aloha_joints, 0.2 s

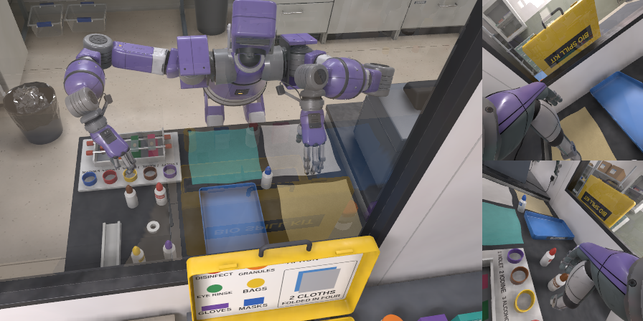R joints 94 107 -49 104 126 -66 -43, 414 -438 140, 2 1 -100, 76 65 2, 54, tips 15 12 124, 23 82 125, 6 82 125, -10 40 66. L joints 150 36 -77 105 79 -97 67, 546 88 262, 0 0 -100, -100 0 0, 96, tips 15 12 123, 21 -106 124, 4 -106 125, -13 -107 122. Torso joints 236. Base. Camera 1295 -255 1169, -63 14 -76, 16 99 5
[2.610, 0.635, -1.342, 1.831, 1.381, -1.691, 1.161, 1.00, 0.015, 0.012, 0.123, 0.021, -0.106, 0.124, 0.004, -0.106, 0.125, -0.013, -0.107, 0.122, 1.633, 1.866, -0.849, 1.819, 2.203, -1.156, -0.753, 0.57, 0.015, 0.012, 0.124, 0.023, 0.082, 0.125, 0.006, 0.082, 0.125, -0.010, 0.040, 0.066, 0.236, 0.000, 0.000, 0.000]

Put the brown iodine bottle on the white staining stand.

[2.610, 0.635, -1.342, 1.831, 1.382, -1.691, 1.161, 1.00, 0.015, 0.012, 0.123, 0.021, -0.106, 0.124, 0.004, -0.106, 0.125, -0.013, -0.107, 0.122, 1.595, 1.828, -0.791, 1.828, 2.116, -1.116, -0.601, 0.58, 0.015, 0.011, 0.125, 0.023, 0.082, 0.125, 0.006, 0.083, 0.126, -0.010, 0.040, 0.066, 0.236, 0.000, 0.000, 0.000]
